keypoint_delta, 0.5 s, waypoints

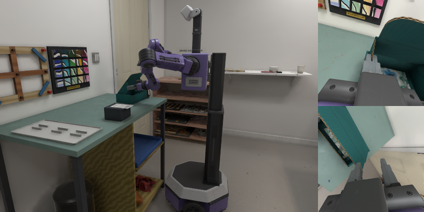R -146 118 1680, -53 81 25, -59 -56 58, 46. L -226 263 1521, -91 19 36, 35 -6 93, 2. Base. Camera 383, 0 26 97, 100 0 0

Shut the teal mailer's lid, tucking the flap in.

R481544460508501516489498484 L500499501499503495502502503 B500500500
